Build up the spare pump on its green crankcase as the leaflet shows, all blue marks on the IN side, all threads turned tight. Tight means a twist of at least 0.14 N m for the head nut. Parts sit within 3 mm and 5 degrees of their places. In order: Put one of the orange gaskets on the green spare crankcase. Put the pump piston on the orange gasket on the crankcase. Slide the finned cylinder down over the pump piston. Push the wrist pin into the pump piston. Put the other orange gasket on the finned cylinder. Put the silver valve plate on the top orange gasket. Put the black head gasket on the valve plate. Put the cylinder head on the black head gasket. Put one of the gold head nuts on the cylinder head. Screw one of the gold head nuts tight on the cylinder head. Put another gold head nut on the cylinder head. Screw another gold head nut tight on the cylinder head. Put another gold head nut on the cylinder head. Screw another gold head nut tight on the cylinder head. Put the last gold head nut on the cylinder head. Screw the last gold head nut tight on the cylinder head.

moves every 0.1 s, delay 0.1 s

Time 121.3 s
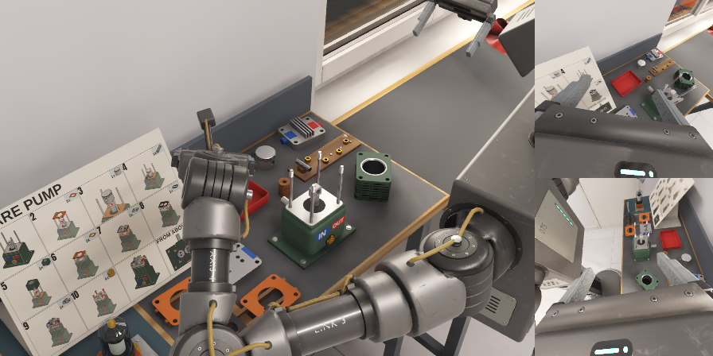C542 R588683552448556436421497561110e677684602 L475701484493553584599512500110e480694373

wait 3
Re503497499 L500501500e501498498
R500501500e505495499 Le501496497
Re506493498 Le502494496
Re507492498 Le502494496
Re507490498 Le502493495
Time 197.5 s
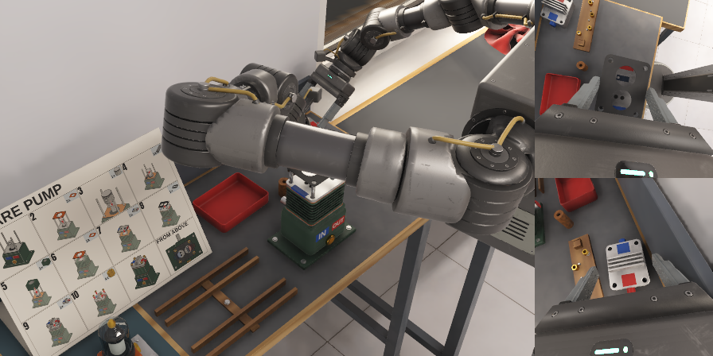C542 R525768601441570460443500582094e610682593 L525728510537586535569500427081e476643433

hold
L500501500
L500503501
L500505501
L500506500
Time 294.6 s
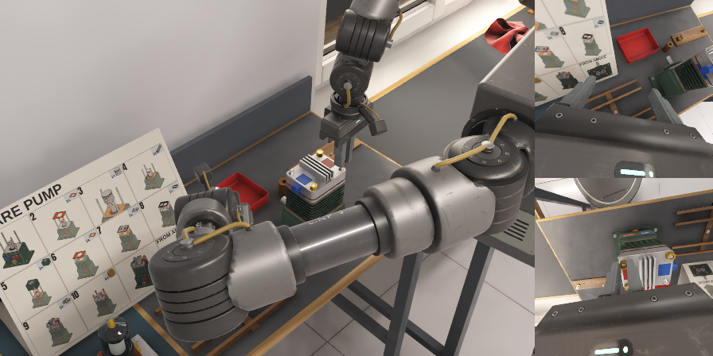C542 R538728511500600500434500425012e565620551 L475735475490575566599500515094e480655373

R500503500
R500504500
R500504500
R500504500
R500503500
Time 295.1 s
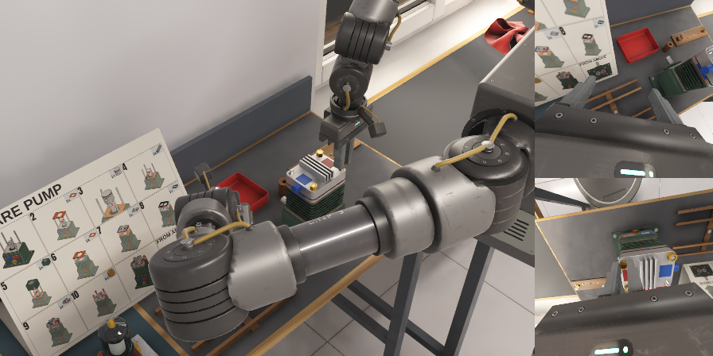C542 R538730511500600500434500425012e565621551 L475735475490575566599500515094e480655373

hold
R500501500
hold
hold
R500501500500523500500
R500501500500547500500e500508504
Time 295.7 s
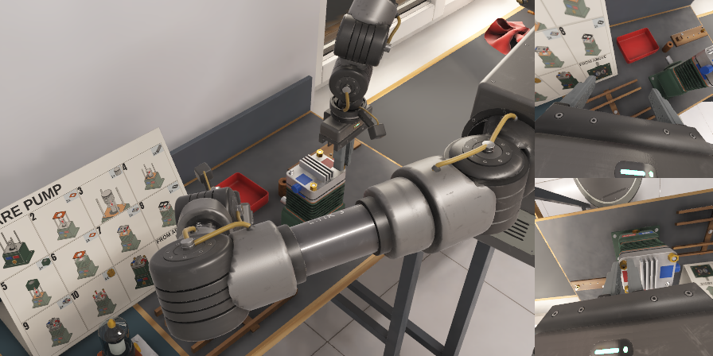C542 R538730511500600500434500425012e565622551 L475735475490575566599500515094e480655373

R500501500500559500500
R500501500500560501500
R500501500500560501500
R500501500500561500500
R500501500499561500500
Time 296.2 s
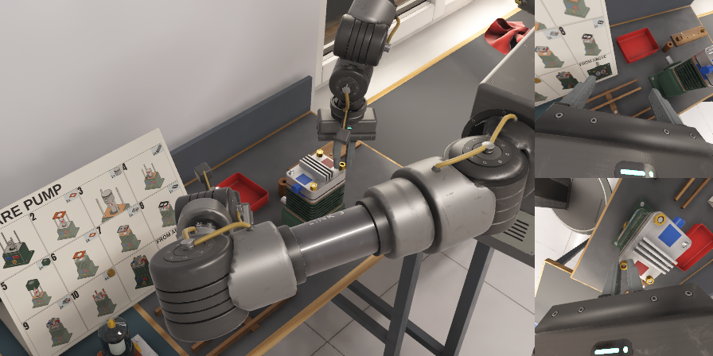C542 R538731512500600500400500507012e565626554 L475735475490575566599500515094e480655373

R500501500500561500500e501511507
R500501500500561500500
R500501500500561500500
R499501500500560501500
R499501500500560500500
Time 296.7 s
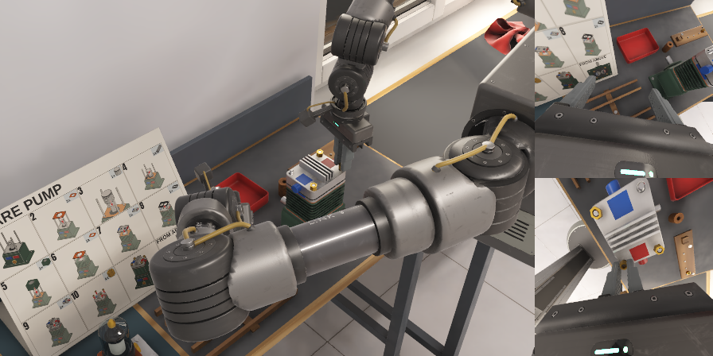C542 R538731511501600500448500585012e565633558 L475735475490575566599500515094e480655373

R499501500500561500500e500509502
R499501500500560500500e500501500
R499501500500559500500e500497499
R499501500500560500500
R499501500501560500500e499502499
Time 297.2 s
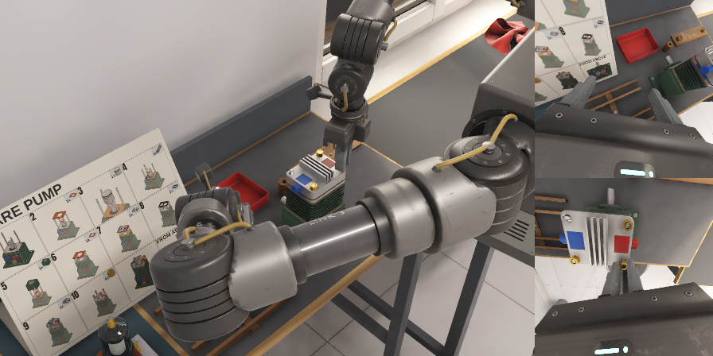C542 R538731511500600500557500582012e566635559 L475735475490575566599500515094e480655373

R499501500500560500500e499500498
R500501500500561500500
R500501500500560500500e500500500
R500501501500560500500e500498499
R500501501500559500500
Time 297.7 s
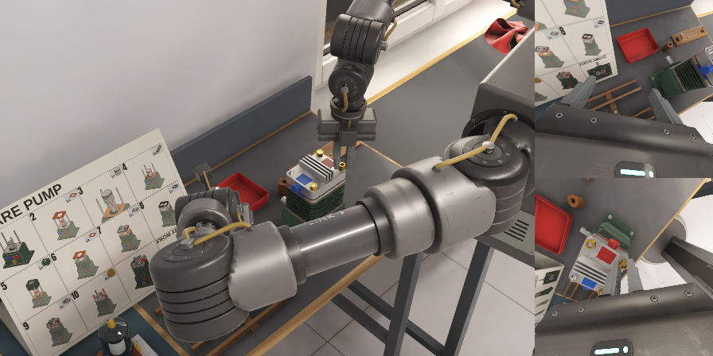C542 R538731511500600500600500491012e566636559 L475735475490575566599500515094e480655373

R500501500500560500500e500501500
R500501500500560500500e499498498
R500501500500560500500
R500501500500557500500
R500501500500537500500
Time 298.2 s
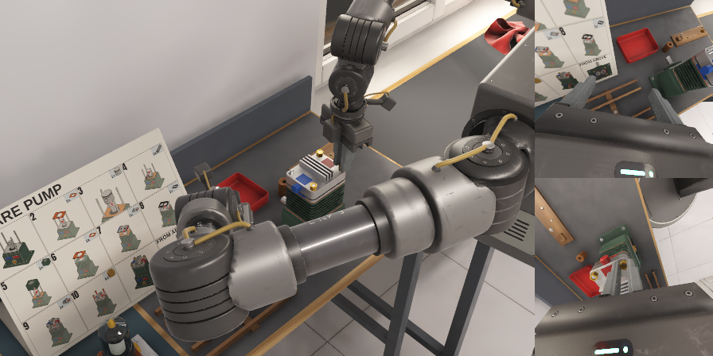C542 R538731511500600500552500415012e565636559 L475735475490575566599500515094e480655373

hold
hold
hold
R500501500500500500510
R500501500500500500507
hold
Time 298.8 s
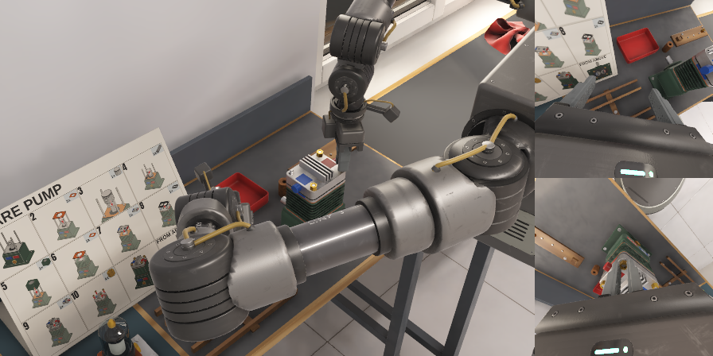C542 R538731511500600500511500401012e566638560 L475735475490575566599500515094e480655373

hold
R500500500500487500500e500494499
R501500500500465500500
R501499500500447500500
R500499500500441500500e499488495
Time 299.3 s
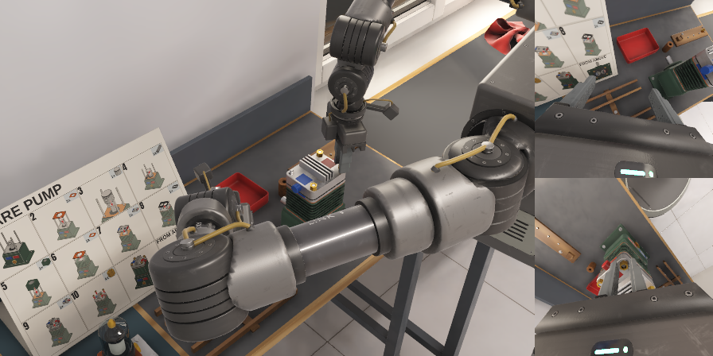C542 R538731511500600500531500405019e565637559 L475735475490575566599500515094e480655373

R500500500500440500500
R500500500500440500500
R501500500500440500500e499489494
R501500500500440500500
R500500500500439500500
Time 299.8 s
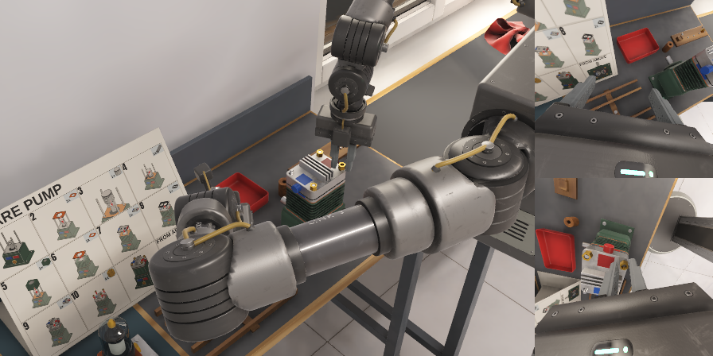C542 R538731511500600500598500478019e565632557 L475735475490575566599500515094e480655373

R500500500500440500500e499488493
R500500500500440500500
R500500500500440500500
R500500500500440500500e499488492
R501499500500441500500
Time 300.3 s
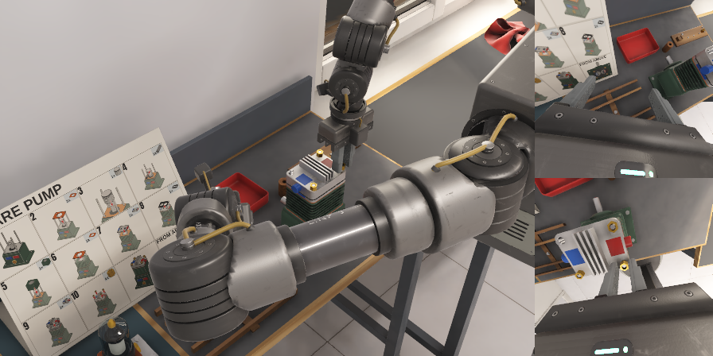C542 R538731511500600500567500574019e565626554 L475735475490575566599500515094e480655373

R501499500500440500500
R500500500500440500500e500488492
R500500500500440500500e500495496
R500500500500440500500
R501500500499440500500
